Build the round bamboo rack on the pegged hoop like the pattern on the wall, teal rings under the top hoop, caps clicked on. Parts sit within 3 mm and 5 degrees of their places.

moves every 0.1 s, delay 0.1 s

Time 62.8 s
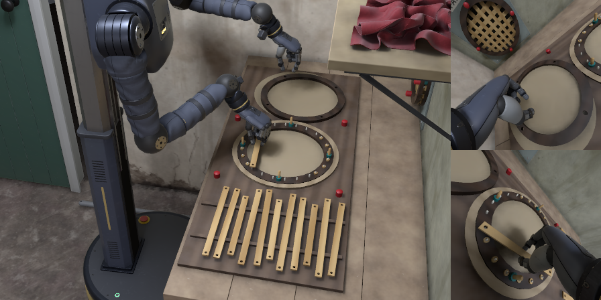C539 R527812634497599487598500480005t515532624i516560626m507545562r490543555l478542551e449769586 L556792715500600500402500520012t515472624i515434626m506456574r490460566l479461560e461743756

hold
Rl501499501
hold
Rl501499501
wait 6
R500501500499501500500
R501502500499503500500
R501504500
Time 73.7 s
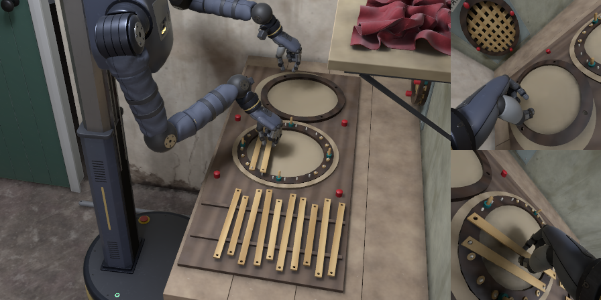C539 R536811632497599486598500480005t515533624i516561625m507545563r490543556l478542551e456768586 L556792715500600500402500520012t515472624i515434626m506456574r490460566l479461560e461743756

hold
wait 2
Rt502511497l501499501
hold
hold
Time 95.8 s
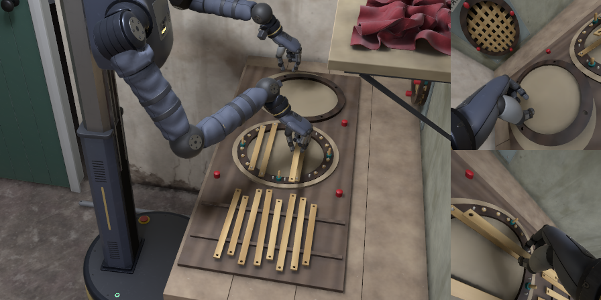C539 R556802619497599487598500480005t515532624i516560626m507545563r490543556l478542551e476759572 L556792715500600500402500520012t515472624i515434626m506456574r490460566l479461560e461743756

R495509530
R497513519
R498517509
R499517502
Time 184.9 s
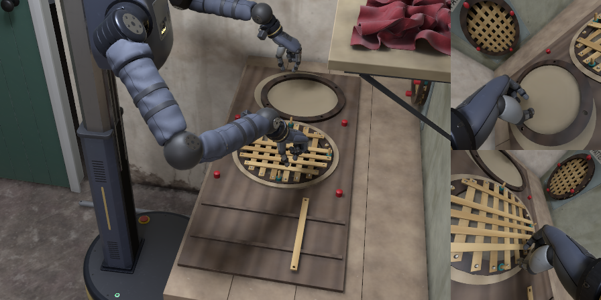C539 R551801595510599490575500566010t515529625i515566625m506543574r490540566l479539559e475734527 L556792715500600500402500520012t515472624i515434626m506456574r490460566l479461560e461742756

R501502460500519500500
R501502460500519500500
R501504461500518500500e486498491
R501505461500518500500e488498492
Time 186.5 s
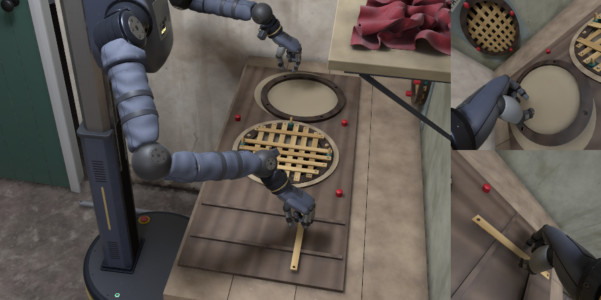C539 R552810541498599486599500484011t515529625i515566625m506543574r490540566l479539559e459736520 L556792715500600500402500520012t515472624i515434626m506456574r490460566l479461560e461742756

hold
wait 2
R502503500500501500500
R504506499500503500500
R505509499500503500500
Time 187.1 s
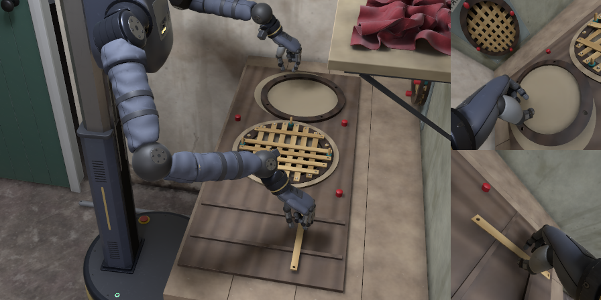C539 R553811541498599486598500482011t515529625i515566625m506543574r490540566l479539559e460737521 L556792715500600500402500520012t515472624i515434626m506456574r490460566l479461560e461742756

R504511500500502500500
R502510500
R500508500
hold
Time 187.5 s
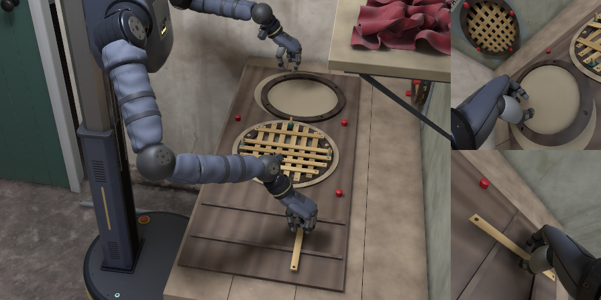C539 R554815541497599486598500480011t515529625i515566625m506543574r490540566l479539559e461739523 L556792715500600500402500520012t515472624i515434626m506456574r490460566l479461560e461742756

hold
hold
R500500500t500506500i500495500
hold
Rt500506500i501495500
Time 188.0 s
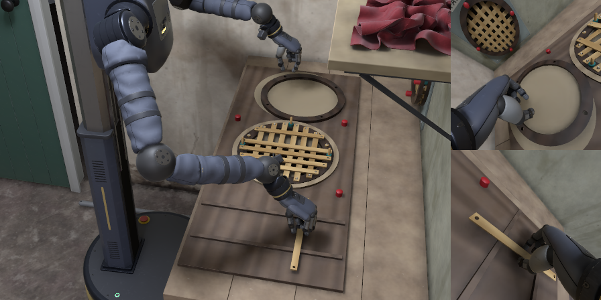C539 R554816541497599486598500480007t515531625i515564626m506543574r490540566l479539559e461739523 L556792715500600500402500520012t515472624i515434626m506456574r490460566l479461560e461742756

Rt500502499i500498499
Rt501506498i501493498m500500499r500500499
Rt501510497i501489497m500500497r500500497l500500498
Rt501512496i502488496l501500497
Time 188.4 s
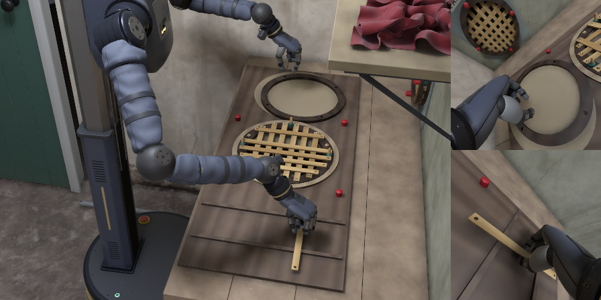C539 R554816541497599486598500480005t515533625i515562625m506543573r490540565l479539559e461739523 L556792715500600500402500520012t515472624i515434626m506456574r490460566l479461560e461742756

Rt501512496m500500497r500500497
Rt501513496m500500497r500500497l501501497
Rm500500497
R500498500m500500497r500500497l500500498
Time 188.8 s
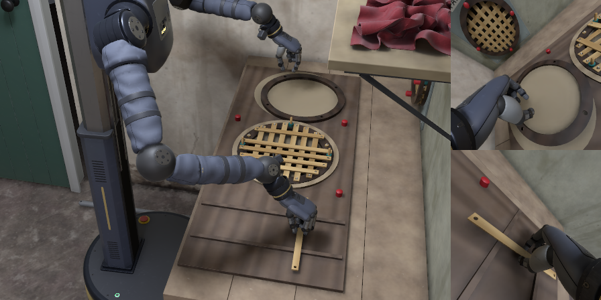C539 R554816541497599486598500480004t515533624i516561625m506544570r490540562l479539556e461739523 L556792715500600500402500520012t515472624i515434626m506456574r490460566l479461560e461742756

R500494500m500500497r500500497l500500498
R500488500e501493494
R500482500m500500497r499501497l500501498
R500477502
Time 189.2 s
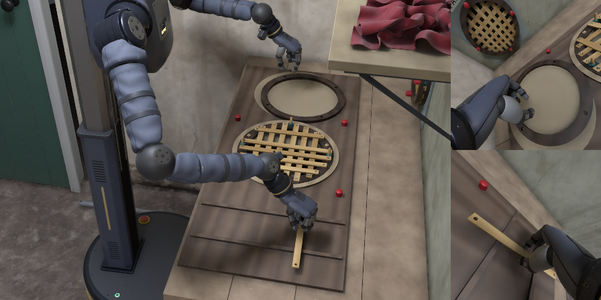C539 R554811541498599486598500480004t515533624i516561625m506544566r490540558l479540553e461737521 L556792715500600500402500520012t515472624i515434626m506456574r490460566l479461560e461743756

R499476507500497501500m500500497
R499480514500493500500m500501498r500501499l500501499
R499486523500490500500
R499493532500486500500
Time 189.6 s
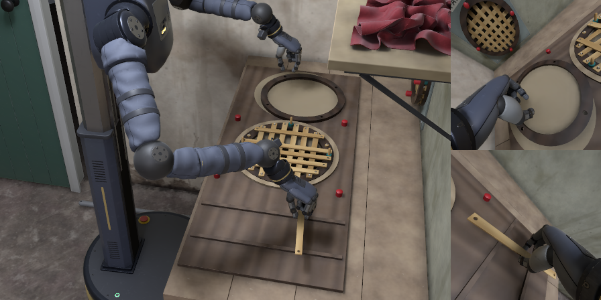C539 R554802547499599486599500489004t515533624i516561625m506545563r490542557l478541552e461734519 L556792715500600500402500520012t515472624i515434626m506456574r490460566l479461560e461743756

R500497538500483500500r500501499l500501499
R500499540500482500500
R499500541500482500500e511501505
R499500541501482500500
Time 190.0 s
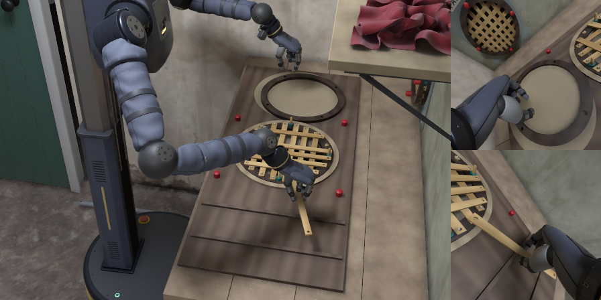C539 R553802564503599486599500515004t515533624i516561625m506545563r490542556l478542551e464735521 L556792715500600500402500520012t515472624i515434626m506456574r490460566l479461560e461743756

R499500541501482501500
R499500541500482500500
R499500540500482500500
R499500541500482500500
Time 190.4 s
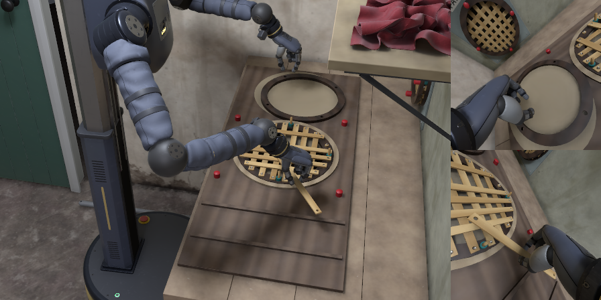C539 R553802582506599487591500542004t515533624i516561625m506545563r490542556l478542551e470736525 L556792715500600500402500520012t515472624i515434626m506456574r490460566l479461560e461743756

R499500540500482500500
R499500540501482500500
R499500540501482500500
R499499541500482500500e522497515
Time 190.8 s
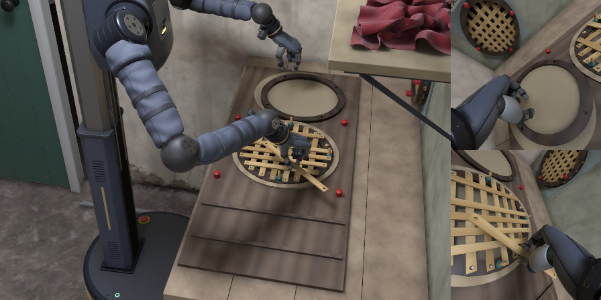C539 R552802600509599489576500565004t515533624i516561625m506545563r490542556l478542551e477737531 L556792715500600500402500520012t515472624i515434626m506456574r490460566l479461560e461743756

R499499541500482500500
R499500540500482500500
R499500540500482500500t502512497r500501500
R499499540501482500500
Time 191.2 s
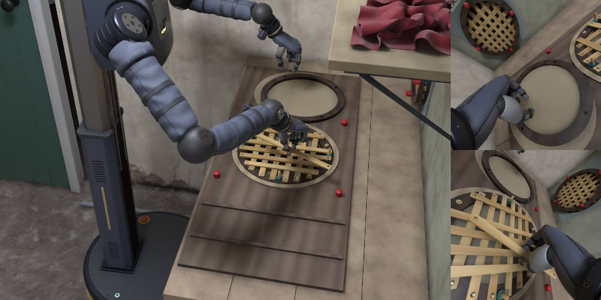C539 R552802615512599491558500581004t515533624i516561625m506545563r490542556l478542551e485736536 L556792715500600500402500520012t515472624i515434626m506456574r490460566l479461560e461742756

R499500540501482500500
R499501539500482500500
R499501538500483500500
R500504532500486500500
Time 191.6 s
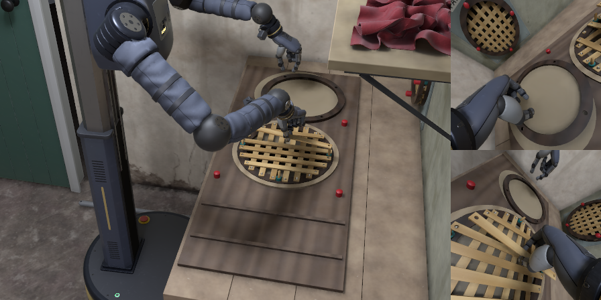C539 R551802635513599495531500595004t515533625i516561625m506545563r490543556l478542551e496735550 L556792715500600500402500520012t515472624i515434626m506456574r490460566l479461560e461742756

R499509524500489500500
R500512515500493500500
R500515507
R499514502501499500500
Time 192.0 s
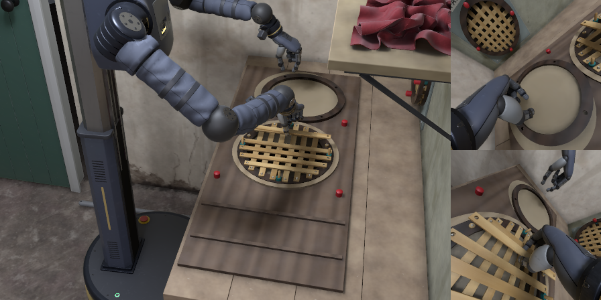C539 R551807643514599497520501598004t515533625i516561625m506545563r490543556l478542551e499736558 L556792715500600500402500520012t515472624i515434626m506456574r490460566l479461560e461742756

R499510499
R500506499
R500502500
hold
